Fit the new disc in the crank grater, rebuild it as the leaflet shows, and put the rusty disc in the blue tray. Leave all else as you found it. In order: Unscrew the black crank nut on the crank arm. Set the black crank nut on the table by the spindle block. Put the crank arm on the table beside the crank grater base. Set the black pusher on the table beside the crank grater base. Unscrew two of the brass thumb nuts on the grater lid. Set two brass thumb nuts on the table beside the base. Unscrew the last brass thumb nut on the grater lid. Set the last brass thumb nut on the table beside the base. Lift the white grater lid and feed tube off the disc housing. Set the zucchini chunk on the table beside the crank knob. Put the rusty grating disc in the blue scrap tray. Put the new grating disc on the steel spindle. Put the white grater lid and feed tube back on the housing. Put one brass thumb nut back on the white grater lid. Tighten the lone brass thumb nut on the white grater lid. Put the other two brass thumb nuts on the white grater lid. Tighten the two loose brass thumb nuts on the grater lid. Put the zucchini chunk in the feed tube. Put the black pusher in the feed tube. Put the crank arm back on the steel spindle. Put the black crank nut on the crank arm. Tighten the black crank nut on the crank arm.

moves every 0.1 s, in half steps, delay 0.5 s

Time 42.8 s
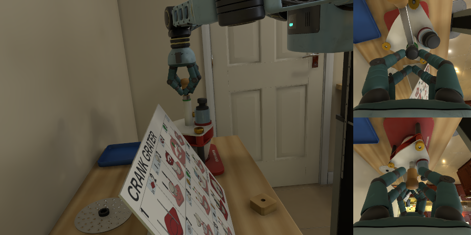C516 R500538496500585447600500500023t519480631i519520631m481520631r481480631e559469570 L500541465500600500600500498021t519518630i519481631m481494627r481506627e531486394

L513498521500344502500
L506498523500344502500
L502498522500342502500
L496496522500342500500
L491498519502342500500
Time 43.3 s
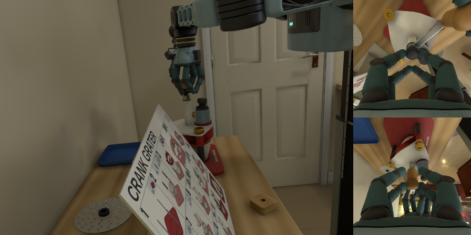C516 R500538496500585447600500500023t519480631i519520631m481520631r481480631e559469570 L504541467500600499551500586021t519518630i519481631m481494627r481506627e531488395

Rm500481493 L487498517502344500500
L483498513500344502500e504512524
L481498509500344502500
L480498503500344500500
L478496498500344500500
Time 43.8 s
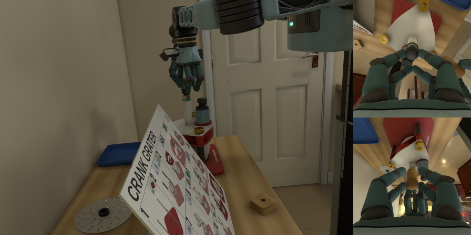C516 R500538496500585447600500500023t519480631i519520631m481520631r481480631e559469570 L504541472501600499449501586021t519518630i519481631m481494627r481506627e531489401

L478498492500344500500
L481498489500344500500
L483498483500344500500
L485498479498344500500
Rm500481492 L490496477498344500500
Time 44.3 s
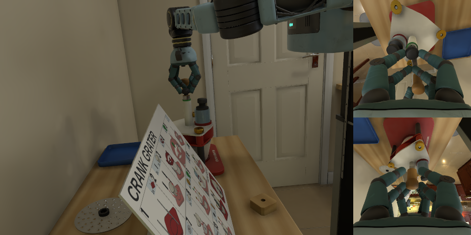C516 R500538496500585447600500500023t519480631i519520631m481520631r481480631e559469570 L500541474501600500400501498021t519518630i519481631m481494627r481506627e532491404

L494496474498344500500e503518490
L498496476500370502500
L501498484500414502500
hold
L502498496500484500500
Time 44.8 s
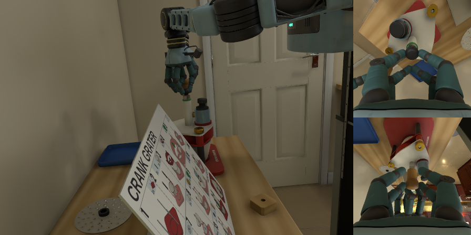C516 R500538496500585447600500500023t519480631i519520631m481520631r481480631e559469570 L496541472501600500453501412021t519518630i519481631m481494627r481506627e532493404

hold
hold
hold
Rm500481493 L504498496500502500500t500491497i500516494m500506497r500494497
L504498498500504500500t500497499i500505498m500502499r500498499
